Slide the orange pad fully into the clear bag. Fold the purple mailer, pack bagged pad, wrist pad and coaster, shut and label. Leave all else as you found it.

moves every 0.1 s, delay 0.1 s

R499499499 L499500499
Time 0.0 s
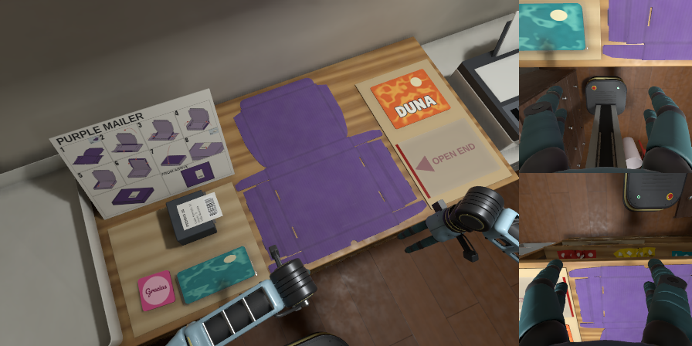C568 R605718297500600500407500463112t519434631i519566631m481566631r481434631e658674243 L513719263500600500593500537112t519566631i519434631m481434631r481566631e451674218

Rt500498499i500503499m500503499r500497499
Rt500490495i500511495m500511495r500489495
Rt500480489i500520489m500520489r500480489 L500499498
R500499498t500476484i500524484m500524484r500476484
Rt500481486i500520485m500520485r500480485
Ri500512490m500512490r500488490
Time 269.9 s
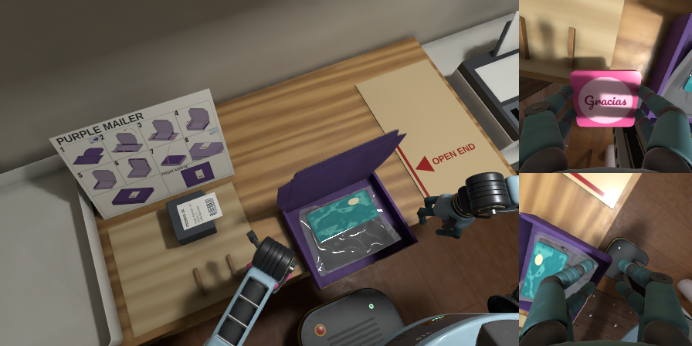C568 R610717305500600500581500442030t519477631i519523631m481523631r481477631e686664298 L506730276499600500584501554084t519550632i519450633m481450632r481550632e472687207

L566503519500505499500
L566503519500505499500
L566503519501505498500
L566503519501505498500
L565503519501505499500e532486555
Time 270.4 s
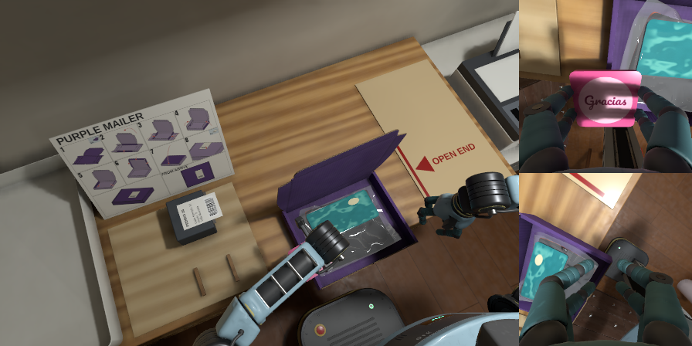C568 R610717305500600500581500442030t519477631i519523631m481523631r481477631e686664298 L534731284499600500588501548084t519550632i519450633m481450632r481550632e478679229

L565504519501505499500e537487553
L563505519501505499500e539490549
L553511515
L541518511501503498500
L524527506
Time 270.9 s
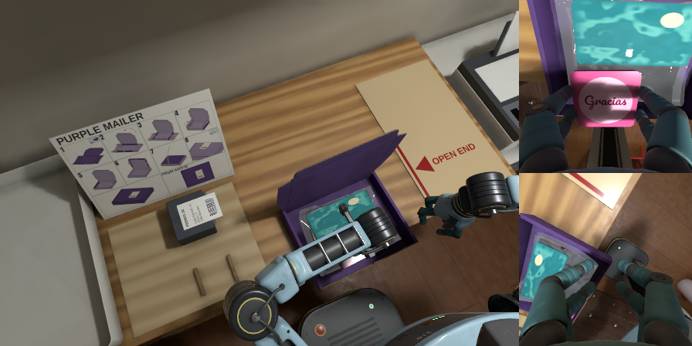C568 R610717305500600500581500441030t519477631i519523631m481523631r481477631e686664298 L559734292499600500591501542084t519550632i519450633m481450632r481550632e493674251

L512533503
L504533500
L501529499
L500524499500500500500
L500520499
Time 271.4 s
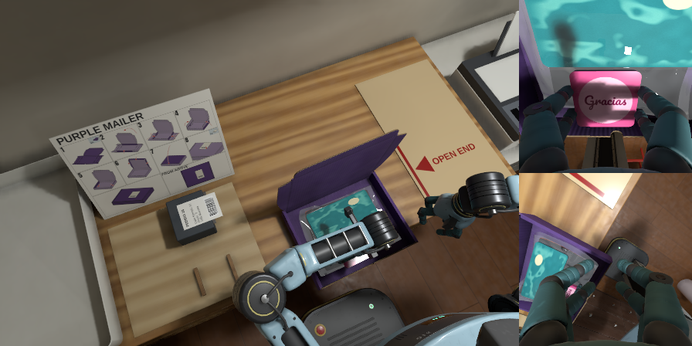C568 R610717305500600500581500442030t519477631i519523631m481523631r481477631e686664298 L563747293500600500591500541084t519550632i519450633m481450632r481550632e497679257

L500515499t500484500i500525499m500525499r500475499
L500510499m500524499r500476499
L500506499t500491501i500517501m500516501r500484501
Lt500503501i500501501m500501501r500499501
Lt500510500i500491499m500490499r500510499
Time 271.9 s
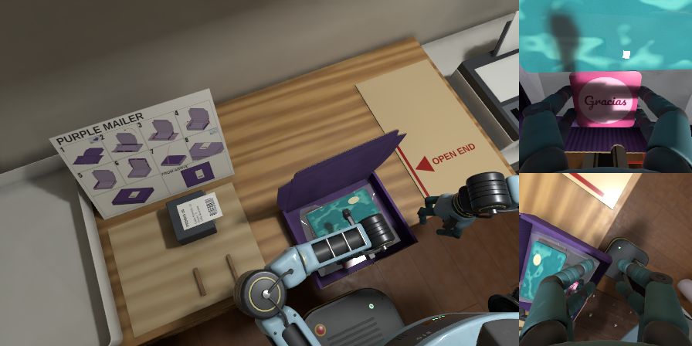C568 R610717305500600500581500441030t519477631i519523631m481523631r481477631e686664298 L564752293500600500591501541085t519550632i519449632m481450632r481551632e497682259

Lt500511500i500489499m500489499r500511499
Lt500509499i500488498m500488498r500511498
Lt500503499i500491498m500489497r500509498
Li500494498m500492497
Li500499500m500498500r500501500
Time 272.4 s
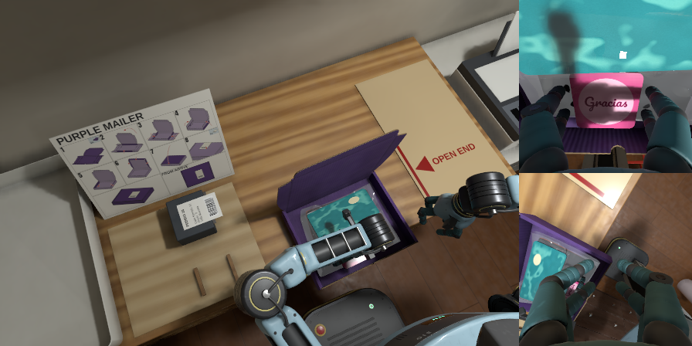C568 R610717305500600500581500441030t519477631i519523631m481523631r481477631e686664298 L564752293500600500591500541108t519562631i519437631m481437631r481563631e497682259

Lt500496501i500509502m500509502r500491502
Lt500493502i500514503m500516504r500485503
Lt500494502i500512503m500513503r500487503
Li500506501m500508501r500493501
Lt500500499i500501500m500502500r500497500
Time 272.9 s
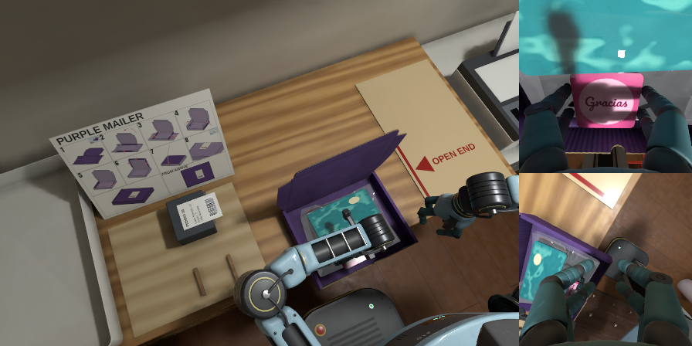C568 R610717305500600500581500442030t519477631i519523631m481523631r481477631e686664298 L564752293500600500591500541093t519556633i519447633m481445633r481555633e497682259

Lt500504499i500494499m500496499r500503499
Li500495499m500497499
Lt500502499r500502499
hold
Li500499499
R499498504505494502500 L500493499
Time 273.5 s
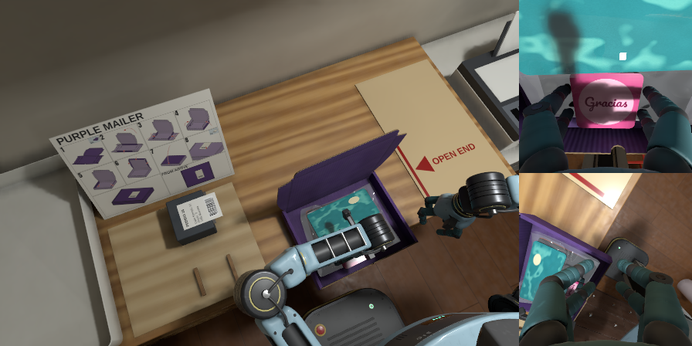C568 R610717305500600500581500441030t519477631i519523631m481523631r481477631e686664298 L564752293500600500591500541099t519558631i519443632m481444632r481556632e497682259

R498495512512484507500 L500479499i500500499
R498492520519475511500t500499500r500499500 L500466499t500503500i500496499m500495499r500505500
R498490525523471514500 L500459498e500481493
R498489526525469514500 L498459498500501500500t500501500i500498500m500497500r500503500
R497489527525469514500 L493461497500502500500m500499500
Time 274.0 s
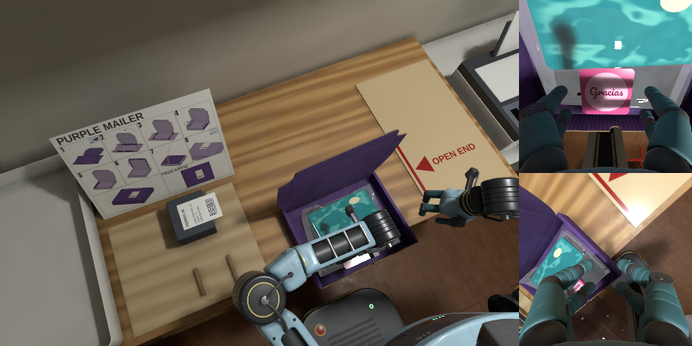C568 R609715312485597519593521468031t519476631i519523631m481523631r481476631e692668296 L564741293500600500591500541105t519561631i519440631m481440631r481560631e497678257

R497490527525468514500i500501500m500501500 L480465494500505500500t500495500i500505500m500504500r500495500
R497491528525469514500 L462472489500510500500
R497491528525469515500 L448477484500514500500t500495500m500505500
R497490528525469515500 L440480482499516500500t500495500i500504500m500505500r500496500
R497490528526469515500 L437481481499517501500t500495500i500505500m500505500r500496500
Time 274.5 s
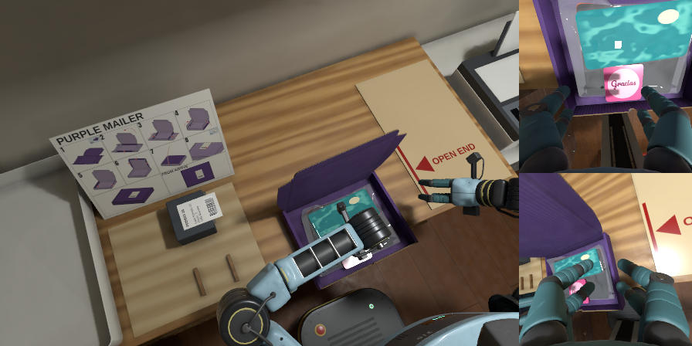C568 R607711325452580536588542524032t519476631i519524631m481524631r481476631e705684290 L551728290501600501595499530094t519555631i519445631m481444631r481556631e489675247

R498491529526469515500 L436481482499517501500t500495500m500505500r500496500e472508451
R498492529525468515500 L436481482499517501500t500490500i500511500m500511500r500489500
R498492530525468515500 L437482481499517501500t500496501i500506501m500506501r500494501
R498491530525469515500t500499500i500501500m500501500r500499500 L439481484499517501500t500497500i500503500m500504500r500497500
R498491531525469515500 L443480490500517501500t500496500i500504500m500504500r500491500
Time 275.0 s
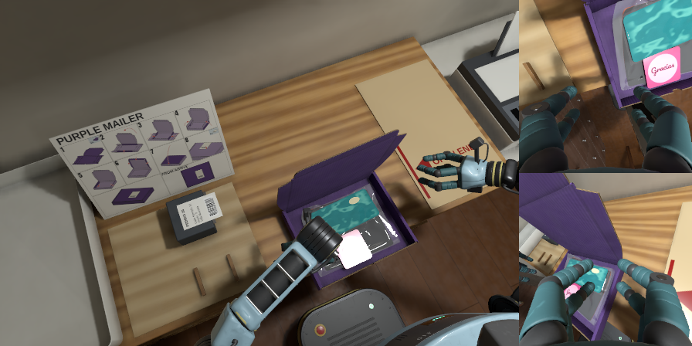C568 R605707337421554529555539574032t519476631i519524631m481524631r481476631e711698282 L524720283501600500600499505076t519546632i519454632m481454632r481547632e477679226

R498491532525470515500 L452481498506517499500t500490499i500510499m500510499r500490499
R498491533525470515500 L464484505516516494500t500495500m500509500r500490500
R497491532525471515500 L474486511526516489500t500499500i500502500m500502500r500499500
R497490529524472514500 L481487515532516486500t500494499i500508499m500509499r500491499
R496491521519478512500 L485488519535516484500t500495500i500505500m500505500r500495500
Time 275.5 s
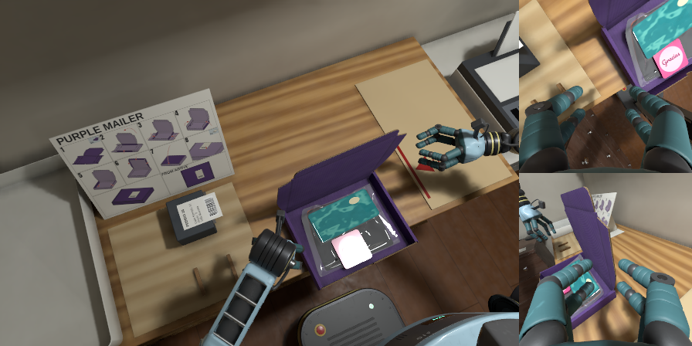C568 R604703350405530504509515598034t519475631i519525631m481525631r481475631e707694288 L508713284511598519598492480062t519540631i519461631m481462631r481538632e473685210

R497494512 L488487522536516483500t500495500m500505500
R498497504505495504500 L490487525536516483500t500495500i500505500m500505500r500496500
L491487526536516483500t500495500
L491488527536516483500t500495500i500505500m500505500r500495500
L491488528536515482500t500499500i500502500m500502500r500497500
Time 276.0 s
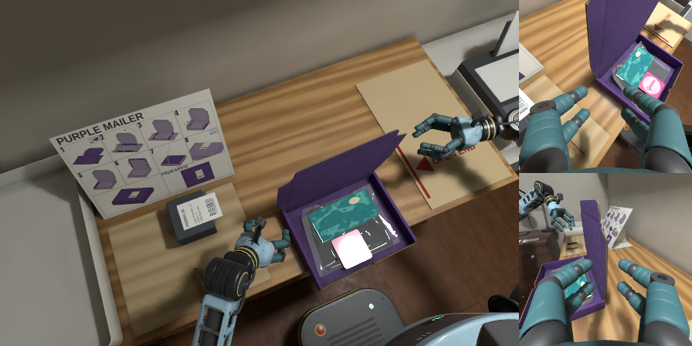C568 R603701355403522492493502600034t519475631i519525631m481525631r481475631e701690296 L504707295543571556586487451046t519531631i519469631m481470631r481531631e473693194

L490489529536515482500t500495499i500509499m500509499r500491498
L490489530536515482500t500496500i500504500m500504500r500496500
L491491525531512485500t500495499i500506499m500506499r500493499
L494495516t500490498i500514496m500514496r500486496
L497497507509502495500t500498500i500504500m500504500r500496500
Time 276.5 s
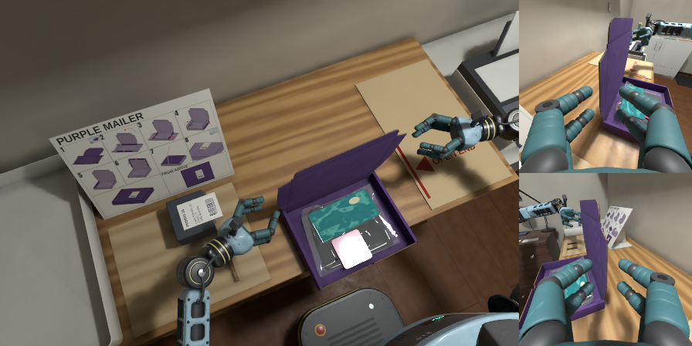C568 R603701355403522493493502600034t519475631i519525631m481525631r481475631e701690296 L501702307569526567570497429033t519525630i519476630m481477630r481523630e472697194

L500499501t500502501i500497501m500496501r500505501
hold
R501499499 Lr500506501
R499500499i500499500m500499500r500501500 L502500501t500499500i500500501m500501500r500499500
R490502498t500504499i500493498m500493498r500506498 L509501507t500496499i500507499m500507499r500492499
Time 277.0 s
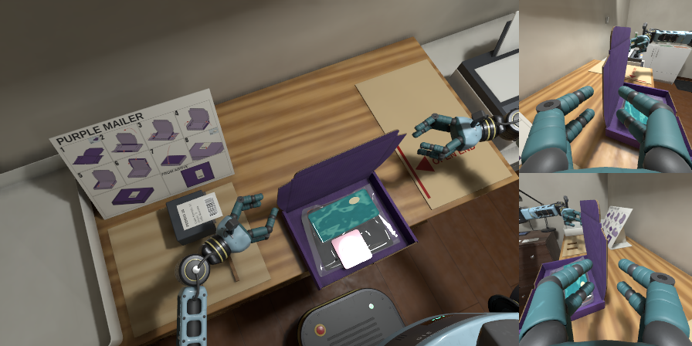C568 R603701355403522493493502600034t519475631i519525631m481525631r481475631e701690296 L500701308570521568570498428032t519525631i519476631m481476631r481524631e472697195

R479504497t500503500i500497500m500497500r500503500 L516503514t500497500i500502500m500502500r500498500
R471505496t500506499i500490498m500490498r500510498e492498508 L522505520t500494499i500509498m500509498r500492498e498497519
R469506497t500503501i500497501m500497501r500502501e487502514 L523506521t500497501i500503501m500503501r500497501
R474504497t500504501i500497501m500497501r500503501e489501511 L519505517t500497501i500503501m500503501
R483503497t500504501i500498501m500498501r500502501 L514503512t500497501i500501501m500501501r500499501
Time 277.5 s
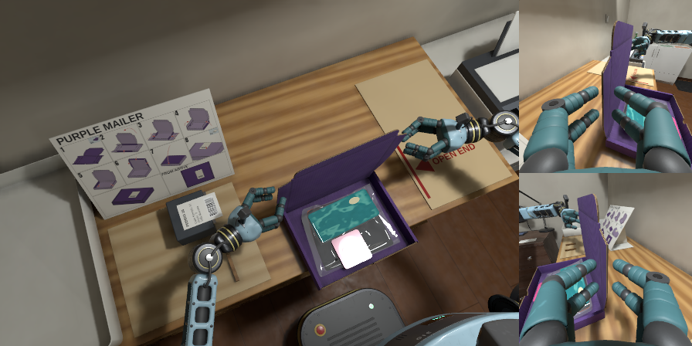C568 R594703354403522492493502600021t519481631i519518630m481517630r481482630e698690299 L508703315571521567569498428020t519519631i519483630m481483630r481517630e471697201

R491501497t500504499i500495499m500495499r500505499 L508502506t500494498i500509497m500508497r500492497
Rt500511496i500483494m500483494r500517494 L504500502501500500500t500499500i500501500m500501500r500499500
Rt500504498i500495498m500495498r500505498 Lt500500501
Rt500503501i500498501m500498501r500502501 Lt500497501i500502502m500501502r500498502
Rt500496502i500502503m500505502r500494503 Lt500495500i500503501m500503501r500497501
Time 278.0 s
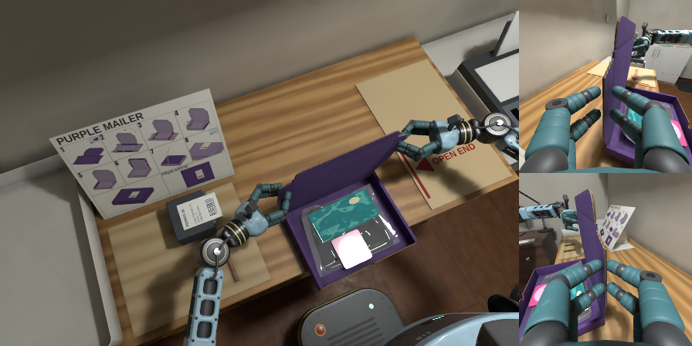C568 R590704354403522493493502600003t519489629i519508628m481509629r481491628e696690301 L510704318571521568569498428014t519516631i519486631m481485630r481515631e471697204

Lt500494499i500505500m500504500r500496500
Ri500497501 Lt500495500i500506500m500505500r500494500
Ri500496500 Lt500495500i500505500m500505500
Ri500495500 Lt500501500i500505500m500501500r500495500
Rt500504498i500495497m500495498r500506498 Lt500496498i500505498m500506498r500495498
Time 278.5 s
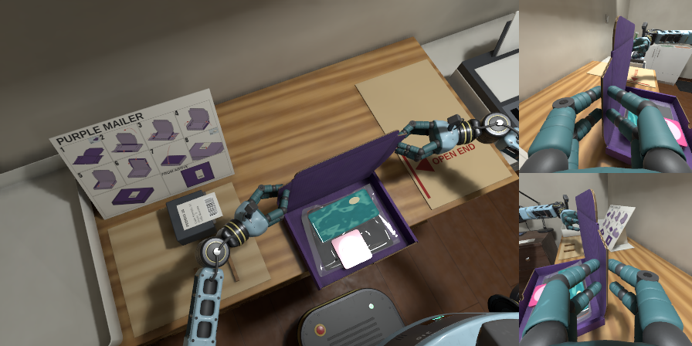C568 R590704354403522493493502600007t519485631i519508631m481513631r481486631e696690301 L510704318571521568569498428001t519509632i519492632m481490632r481508631e471697204

Rt500512495i500484491m500483493r500518492 Lt500488494i500516491m500518491r500485491
Rt500519491i500475483m500473485r500527485 Lt500480490i500526484m500527484r500475484
Rt500518491i500474482m500475485r500525484 Lt500479489i500528481m500530481r500472482
Rt500516492m500478487r500524486
Rm500478486r500523486 Lr500474483
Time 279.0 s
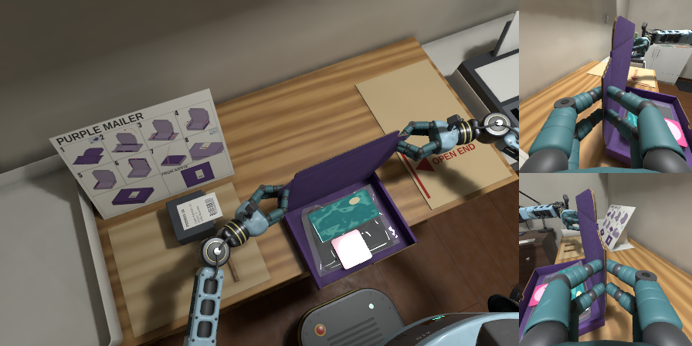C568 R590704354403522492493502600000t519490629i519504629m481507628r481493628e696690301 L511704318571521568569498428000t519507630i519494631m481492631r481505630e471697204

hold
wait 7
Re500499500 Le500507501
hold
R500499503500504500500e500499500 L498499504500496500500e500511502
R497499509501511500500e503504498 L496500512500490500500e500508503
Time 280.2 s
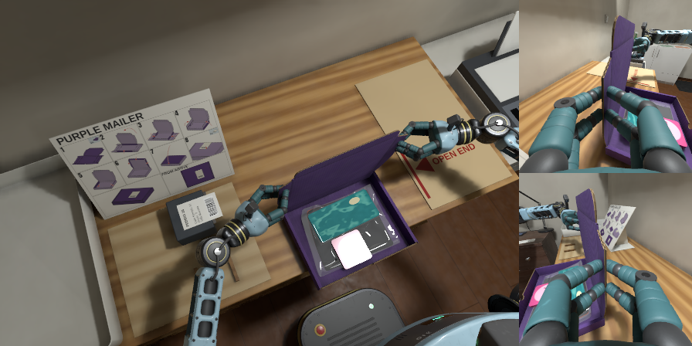C568 R590704354403522493493502600000t519490629i519504629m481507628r481493629e696689301 L511704318571521568569498428000t519507630i519494631m481492631r481505630e471698204

R495499515501518500500e505505496 L494500519500485500500
R493499518501522500500 L493500523500481501500
R493499519500526500500 L493500524499477501500
R491500518500530500500 L493501525499472501500t500482490i500529480m500529481
R491499514501530500500t500514493i500472481 L495500521500472501500
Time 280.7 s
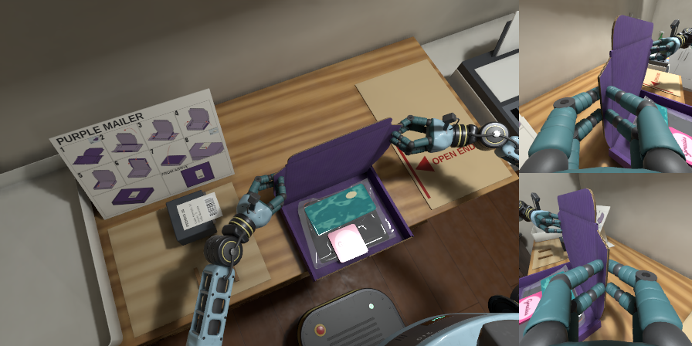C568 R587704361405523519520502598000t519491629i519505630m481507628r481493628e697690300 L508704327552523582585498447000t519507630i519493631m481492631r481505630e471699206

R493497508502524502500 L498499514502477500500
R495495504502519503500 L501499508502482500500r500475485e501481501
R497496502502516502500i500470478m500476485r500522488e490465495 L502500505502486500500i500531478e501486503
R499498502501517500500e491476498 L502500504501486500500e500495506
R498501500500522499500t500512494m500474484r500520490 L504501503500481500500m500530480r500477487e500505512
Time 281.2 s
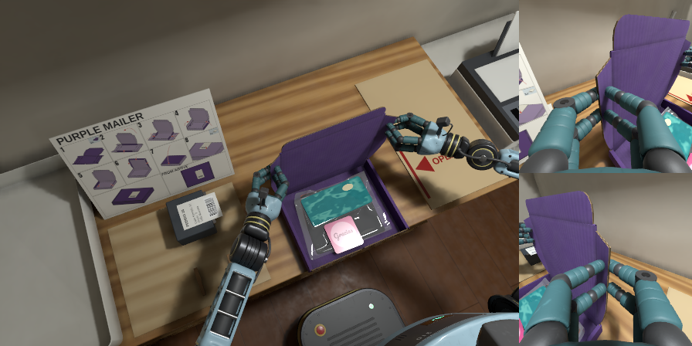C568 R585703365414521547549502587000t518492628i519506631m481509629r481494627e695677298 L506704332526523594597499474000t519506629i519492631m481491631r481504629e471692207

R498504496499529498500 L506500501500473500500e500510519
R496503491500533498500 L508500499501467500500e501507528
R495501489500535499500e462471512 L509500498502464500500
R493500489501535499500 L510500499502464500500
R491500488501535500500 L511500499502464500500
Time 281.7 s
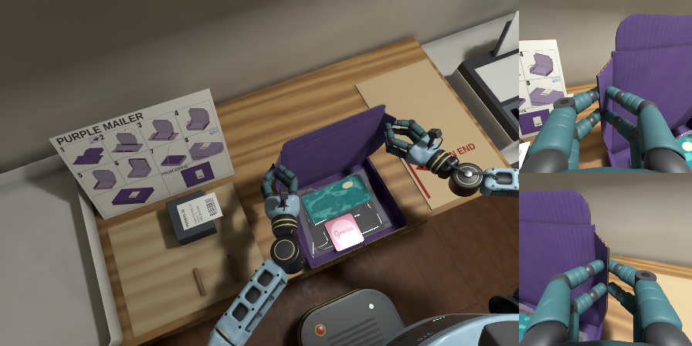C568 R585703364442523578581501559000t518491628i519505631m481509629r481494628e687666299 L509704332487524596599501513000t519506629i519493631m481491631r481504629e472693215

R489501488501532500500 L513500500501467500500
R487500488501528500500 L515500501501471500500t500483491i500531477m500531479r500479488
R486500490501522500500i500471478m500473483r500518490 L515500502501477500500
R486500491501517500500 L515500503501482500500e526490544
R487500493501512500500 L514500505501487500500i500531478m500532478e523488534
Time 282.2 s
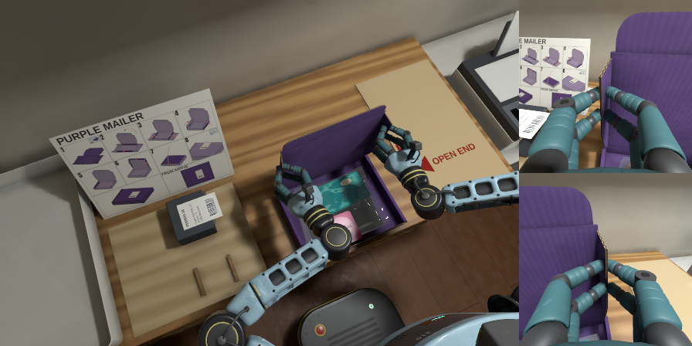C568 R581703361479523595598500521000t518492628i519505630m481508629r481494629e662656304 L513704333449522583585500552000t519506629i519493631m481491631r481504629e479692239

R488499495500508500500i500472479m500476484r500520488 L513500506500491500500e519489526
R488500497500506500500 L511500507500493500500e516489520
R488500498500504500500m500479486r500523486 L510500506500495501500t500484492m500530480r500477486e515490517
L507500504e510490510
R494499497 Lm500528482r500475485e505491504
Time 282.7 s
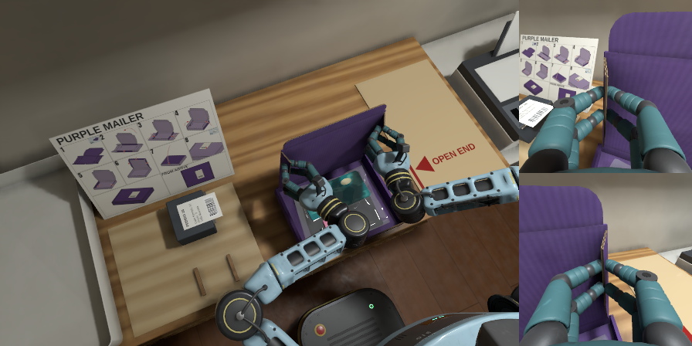C568 R577703360491523597600501509000t519492628i519505630m481505627r481492629e651656306 L516704335438522576577500563000t519506630i519493631m481493630r481506630e487687249

R500499497500496499500 L501500497499504500500
R506499496500493499500m500480488 L498500493499507500500
R510499497500489499500 L494500490499511500500
R512500498500487499500 L492500490500513501500
R513500501500484499500t500512494i500471478r500524486 L489500491500515501500
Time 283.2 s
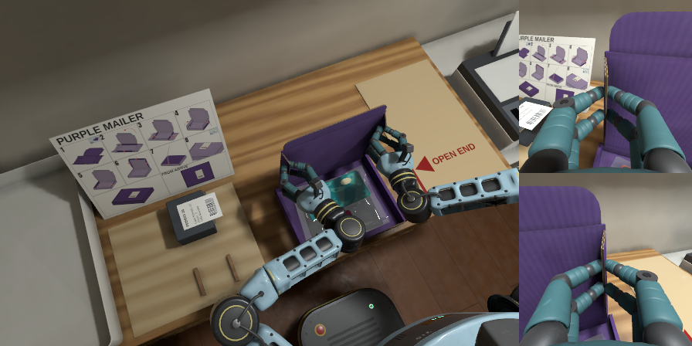C568 R579703360484523596599501516000t519492629i519505629m481505628r481492629e654656305 L515704334445523580582500557000t519506630i519494630m481493630r481506631e485685246

R513500503500483499500 L488500493500517501500
R510499503500486500500 L490500495500513500500
L493500496
hold
R502500500t500514494i500473480m500478486r500522487 L497500498500500500500
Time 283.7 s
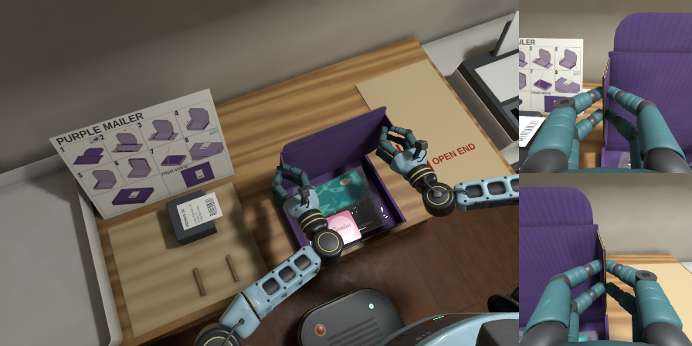C568 R582703361466523591594500535000t518491629i519504629m481506629r481493629e670658304 L512704332460522589591500541000t519507630i519494630m481493630r481506630e477687233

hold
hold
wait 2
R500499499500500500500 L500499499500500500500
hold
hold
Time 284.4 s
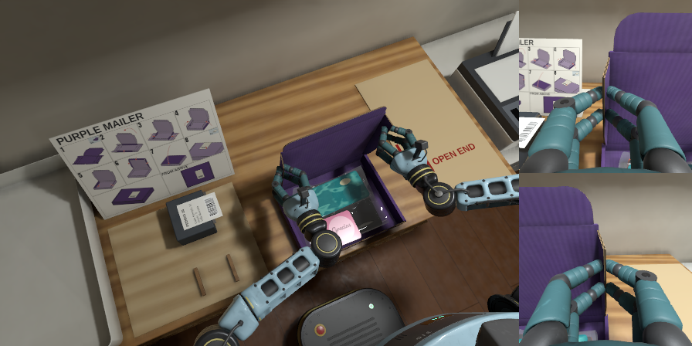C568 R582703361465523591593500536000t518491629i519504629m481506629r481493629e670658304 L512704332461522590592500540000t519507630i519494630m481492630r481506630e477687232

hold
Rt500512495i500474482m500479487r500520488 Lt500484492i500528481m500526484r500477486
Rt500505498i500488493m500490495r500510496 Lt500493497i500514493m500512494r500489495
Rt500501500i500499500m500499500r500501500 Lt500501500i500499500m500499500r500501500
Rt500501500i500499500m500499500r500501500 Lt500503500i500497500m500498500r500503500
Rt500501500r500501500 Lt500503500i500497500m500497500r500504500
Ri500498499m500498499 Li500499499m500499499r500503500
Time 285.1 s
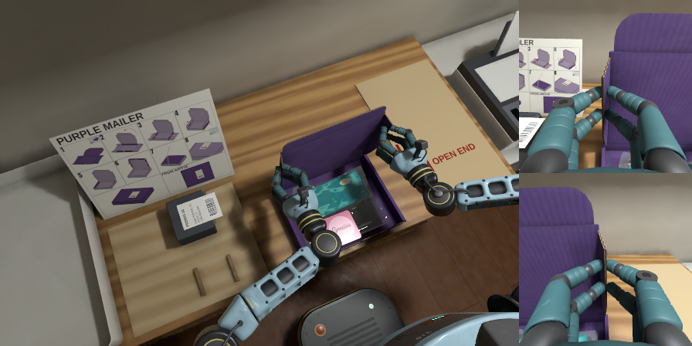C568 R582703361465523591593500536000t518490629i519506630m481508630r481492630e670658304 L512704332461522590592500540001t519509630i519491631m481489631r481507631e477687232

Rt500499500i500500499m500499499r500499500 Lt500502500i500499499
Rt500496499i500502498m500502498r500496499 Lt500506500i500493499m500495499r500507500
Rt500495499i500502498 Li500492500m500493500
Rm500502498 Li500494500m500493500r500506500
Rt500499500i500504499m500504499r500496500 Lt500504501i500496501m500494500r500505501
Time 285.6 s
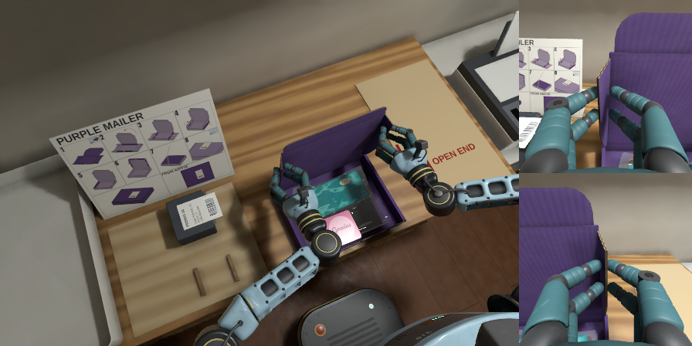C568 R582703361465523591593500536005t518487628i519508629m481511629r481489629e670658304 L512704332461522589592500540013t519515630i519485630m481484631r481513631e477687232

R502499497t500497502i500509501m500508501r500494501 L500497497497499499500t500504500i500497500r500505500
R505498493500501500500t500496502i500509502m500509502r500494502 L501494494494498497500t500504500m500499500r500504500
R510496485t500496502i500508502r500495502 L503487488486497493500t500502500i500498500m500501500
R514493475t500497501m500503502r500496501 L507479481477496489500t500501500
R517491469i500503501 L509475476470497486500
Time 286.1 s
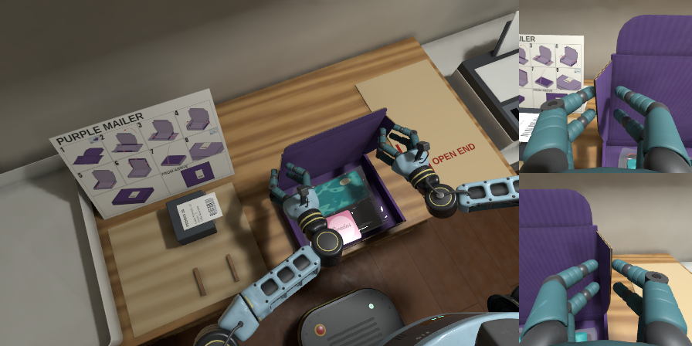C568 R583703359466523591594500535019t518482630i519517630m481520630r481483630e672658303 L512702330460529587591500542023t519520631i519481631m481479631r481520631e477685232

R518490467t500496500i500504500m500502501r500496500 L509477473466498485500t500503500i500497500m500498500r500503500
R514493475t500496500i500504500m500503500r500496500 L502489473464502485500
R507496486 L493503474463506485500t500503500i500496500m500497500r500503500
Rt500495500i500506500m500505500r500495500 L485515476463509485500t500503500i500497500m500497500r500503500
Rt500497500i500504500m500503500r500497500 L481520477462511486500t500503500i500497500m500497500r500503500
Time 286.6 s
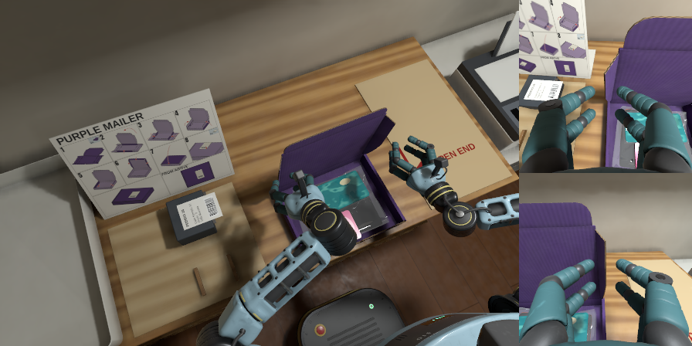C568 R589700348466523591594501535029t518477631i519522631m481523631r481477631e678657298 L514697319470573562591502542029t519523631i519478631m481477631r481522631e480677232

Rt500494500i500507500m500506500r500493500 L481522477462511486500t500503500i500497500m500496500r500504500
Rt500497500i500503500m500503500r500497500 L482522478462511486500t500503500i500497500
Rt500496500i500504500m500504500r500496500 L485521480466507484500t500503500i500496500m500497500r500504500
Rm500503500 L487519484470502481500t500503500m500497500
Rr500498500 L490516489477493477500i500497500m500497500r500503500e503508511
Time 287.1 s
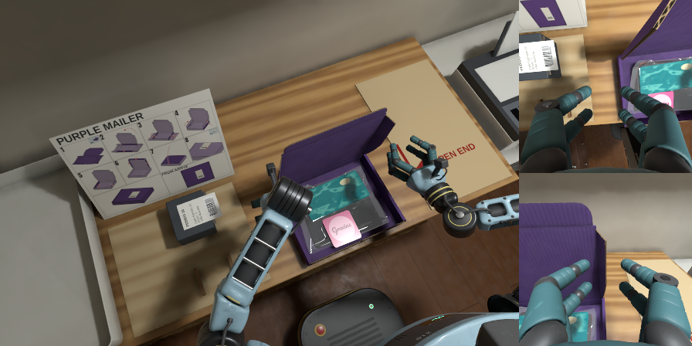C568 R589700348466523591594500535041t518471631i519529631m481528631r481472631e678657298 L506707309494598516596501527038t519527631i519473631m481473631r481527631e480679235

L492513492483484474500t500503500i500497500m500497500r500503500
L495511494488477472500
R501499498 L496510496490474471500t500503500i500497500m500497500r500503500
L497509497490473471500
L498509498490473471500
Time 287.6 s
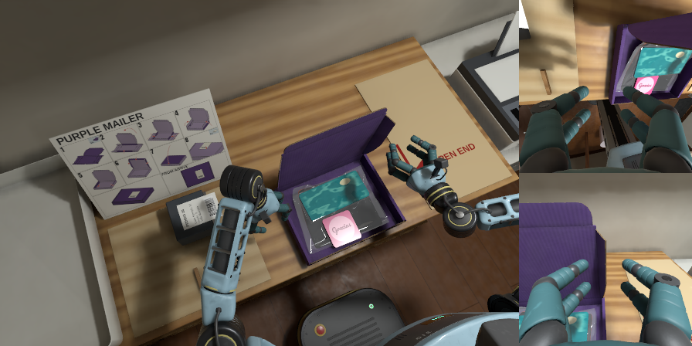C568 R589700347466523591594500535044t518470631i519530631m481530631r481470631e678657298 L504713306532595494583475549046t519531631i519469631m481469631r481531631e479684236

L499507498492479478500
L500504498496488487500
hold
L501499499
hold
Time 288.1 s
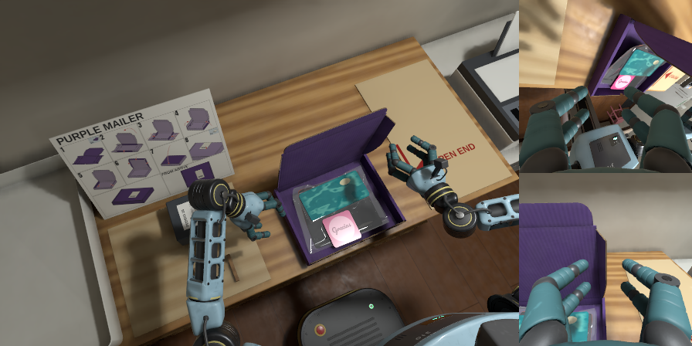C568 R589700347466523591594500535045t518470631i519530631m481530631r481470631e678657298 L504715305558581497558460571048t519532631i519468631m481468631r481532631e477690233

L501499499500500500500
R500499499
R496497499501499502500
R489492499501496507500e496499501
R477486498500492513500e494498501
R465478496499488519500e492497501
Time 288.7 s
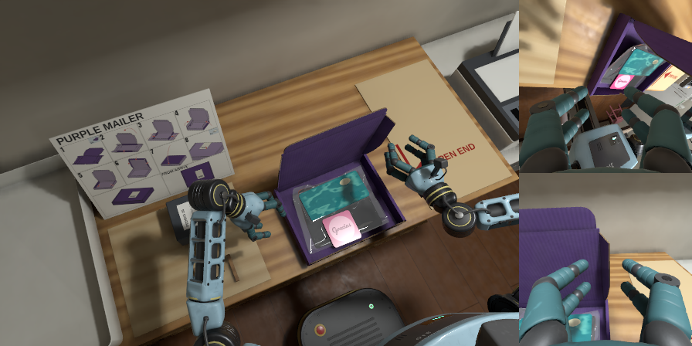C568 R587698347463521591593504537045t518470631i519530631m481530631r481470631e678657298 L504715305559581497558460571048t519532631i519468631m481468631r481532631e477690233

R453470492497483524500e490497503
R443462486495477529500e488497503
R435456478492471532500e487496504
R430453468489465531500e484496504
R429454457485461528500e482497505
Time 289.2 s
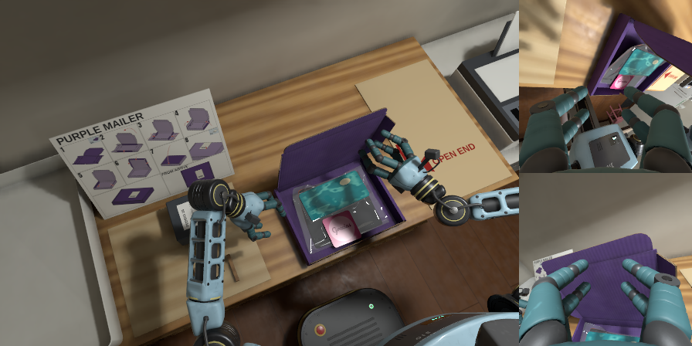C568 R563684342433506574570540559045t518469631i519530631m481531631r481470631e673655299 L504715305559581497558460571048t519532631i519468631m481468631r481532631e477690233

R431458447480457522500e480498505
R436465439476456514500e479499506
R444475436473457504500e477499506
R455487439471461493500e476500507
R466499447471469483500e475501507
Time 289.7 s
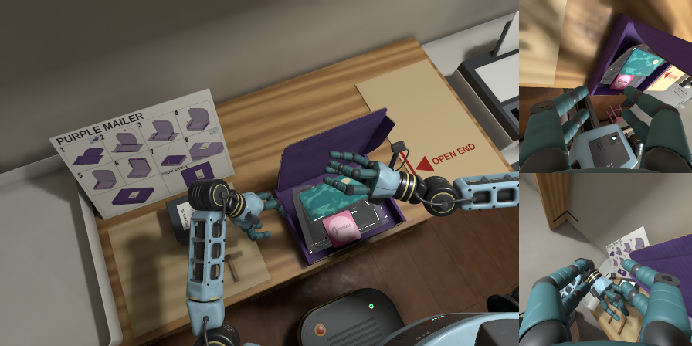C568 R534668319403502523517573566045t518469631i519530631m481531631r481470631e664652300 L504715305559581497558460571048t519532631i519468631m481468631r481532631e477690233

R476510460471479474500e474503508
R485517477472492468500e472504507
R494520496474505465500e472504506
R502518514477519465500e472504504
R508514530480531467500e472503503 L501499500
